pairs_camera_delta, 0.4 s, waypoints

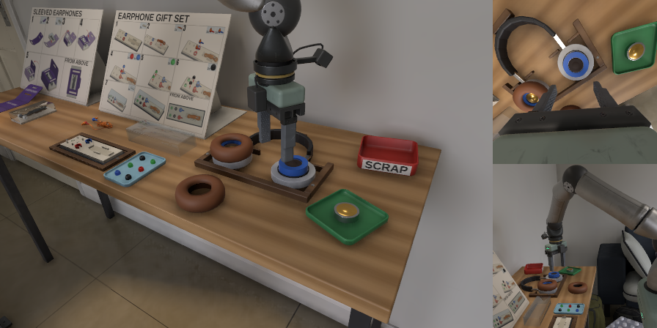R 53 -35 603, 5 85 52, 43 45 -78, 72. Camera 374, -6 -85 -53

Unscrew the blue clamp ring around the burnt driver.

position x=+34 y=+4 z=+14 rotation rx=+0.6 ry=+8.3 rz=+4.8
